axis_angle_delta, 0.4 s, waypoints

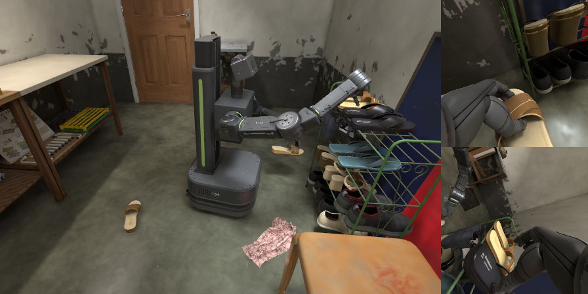R 605 -66 797, 46 41 -79, -22 91 34, 79, tips 13 -7 104, 18 85 106, 3 86 105, -11 86 102, -23 85 87. L 420 273 282, 2 -33 -94, -93 -34 11, 30, tips 14 -19 104, 17 -65 105, 3 -58 104, -10 -59 102, -23 -69 91. Base. Camera 301 -1211 1166, -23 82 -53, 96 27 1

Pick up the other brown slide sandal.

right position: -0.1 0.0 0.1; gripper: 7.9; thumb: 0.0 0.0 0.0; index: 0.0 0.1 0.0; middle: 0.0 0.0 0.0; ring: 0.0 -0.1 0.0; little: 0.0 0.0 0.0
left position: 0.0 0.0 0.1; rotation: -0.63 0.76 0.16 0.1; gripper: 1.5; thumb: -0.1 -0.7 -0.1; index: 0.0 0.5 0.0; middle: 0.0 0.0 0.0; ring: 0.0 0.2 -0.1; little: 0.0 0.2 0.0
base: -10.1 0.0 -9.7
